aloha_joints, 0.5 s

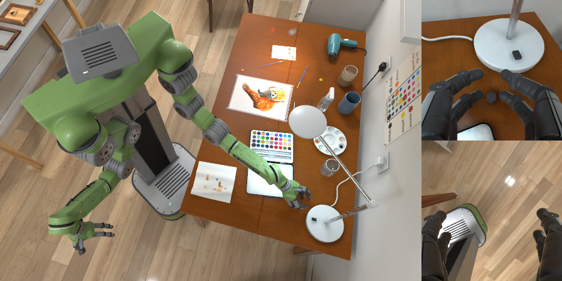R joints 72 -48 75 94 117 157 157, 190 -457 139, 10 -4 -99, -42 -91 -1, 126, tips 18 -74 147, 18 74 147, -18 74 147, -18 -74 147. L joints 7 11 35 43 1 -48 119, 737 314 44, 71 23 -67, 30 -95 0, 23, tips 18 20 146, 18 -20 147, -18 -20 147, -18 20 147. Torso joints 677. Base. Camera 644 -159 1352, -31 28 -91, 71 70 -3
[0.124, 0.190, 0.602, 0.755, 0.009, -0.841, 2.070, 0.18, 0.018, 0.020, 0.146, 0.018, -0.020, 0.147, -0.018, -0.020, 0.147, -0.018, 0.020, 0.147, 1.254, -0.842, 1.302, 1.640, 2.048, 2.748, 2.746, 1.00, 0.018, -0.074, 0.147, 0.018, 0.074, 0.147, -0.018, 0.074, 0.147, -0.018, -0.074, 0.147, 0.677, 0.000, 0.000, 0.000]

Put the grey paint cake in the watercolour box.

[0.124, 0.218, 0.550, 0.721, -0.024, -0.772, 2.069, 0.16, 0.018, 0.018, 0.146, 0.018, -0.018, 0.146, -0.018, -0.018, 0.146, -0.018, 0.018, 0.146, 1.253, -0.841, 1.301, 1.640, 2.048, 2.748, 2.747, 1.00, 0.018, -0.074, 0.147, 0.018, 0.074, 0.147, -0.018, 0.074, 0.147, -0.018, -0.074, 0.147, 0.677, 0.000, 0.000, -0.001]
